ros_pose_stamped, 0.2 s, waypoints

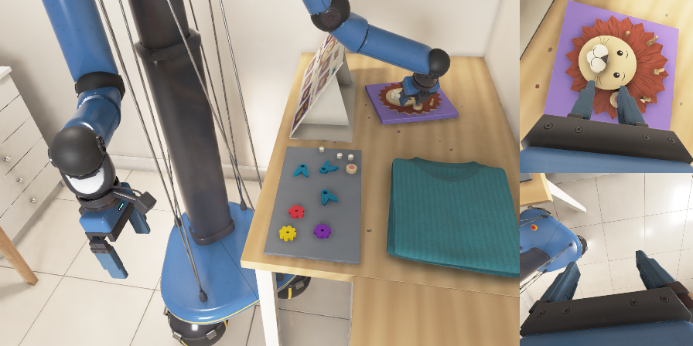R 428 -307 202, 10 4 -99, 76 -64 5, 94. L 209 631 50, -47 26 -84, 45 89 3, 39. Base. Camera 977 -297 794, -67 33 -67, 50 86 -8
right_pose: {position: {x: 0.4281, y: -0.3068, z: 0.2021}, orientation: {x: 0.905, y: 0.422, z: 0.053, w: 0.001}}
right_gripper: {position: 0.0940}
left_pose: {position: {x: 0.2087, y: 0.6305, z: 0.0500}, orientation: {x: -0.218, y: -0.934, z: -0.078, w: 0.271}}
left_gripper: {position: 0.0386}
base: {forward: 0.0000, left: 0.0000, turn_left: 0.000}

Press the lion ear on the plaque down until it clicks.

right_pose: {position: {x: 0.4302, y: -0.3016, z: 0.2034}, orientation: {x: 0.905, y: 0.423, z: 0.050, w: 0.003}}
left_pose: {position: {x: 0.2084, y: 0.6307, z: 0.0344}, orientation: {x: -0.223, y: -0.935, z: -0.065, w: 0.268}}
left_gripper: {position: 0.0395}
base: {forward: 0.0003, left: 0.0002, turn_left: -0.001}
